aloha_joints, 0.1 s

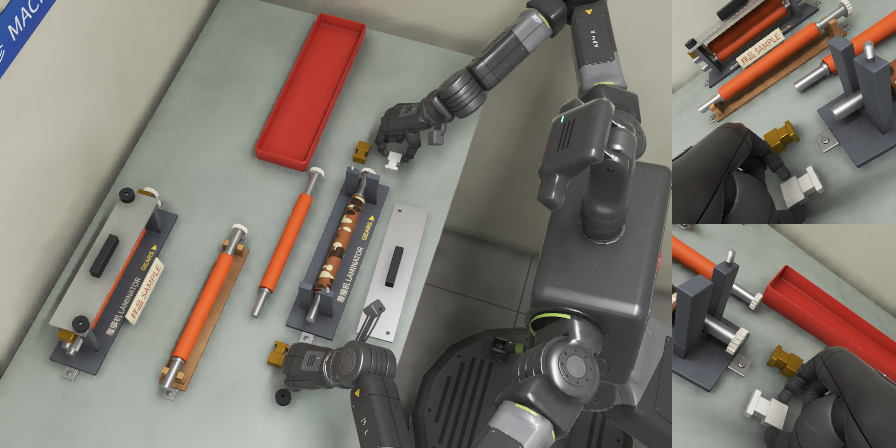R joints 122 72 -124 135 -130 58 -101, 432 -247 17, 0 10 -99, 100 -1 0, 15, tips 15 26 124, 15 68 125, 6 45 63, -10 43 55, -22 42 50. L joints 120 73 -122 135 51 -58 76, 432 250 17, -1 -11 -99, -100 0 1, 17, tips 15 -24 124, 15 -66 125, 7 -45 62, -10 -43 56, -22 -42 51. Torso joints 179. Base. Camera 219 784 1456, 16 -49 -85, -95 -33 1
[2.102, 1.277, -2.133, 2.354, 0.890, -1.007, 1.333, 0.18, 0.015, -0.024, 0.124, 0.015, -0.066, 0.125, 0.007, -0.045, 0.062, -0.010, -0.043, 0.056, -0.022, -0.042, 0.051, 2.126, 1.260, -2.163, 2.361, -2.268, 1.010, -1.770, 0.16, 0.015, 0.026, 0.124, 0.015, 0.068, 0.125, 0.006, 0.045, 0.063, -0.010, 0.043, 0.055, -0.022, 0.042, 0.050, 0.179, 0.000, 0.000, 0.000]

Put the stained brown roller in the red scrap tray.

[2.147, 1.289, -2.101, 2.358, 0.970, -1.039, 1.286, 0.25, 0.015, -0.020, 0.124, 0.015, -0.073, 0.125, 0.007, -0.043, 0.069, -0.010, -0.041, 0.060, -0.022, -0.041, 0.054, 2.192, 1.271, -2.120, 2.366, -2.150, 1.050, -1.838, 0.29, 0.015, 0.016, 0.124, 0.015, 0.077, 0.125, 0.006, 0.044, 0.069, -0.010, 0.041, 0.059, -0.021, 0.040, 0.055, 0.179, 0.000, 0.000, 0.000]
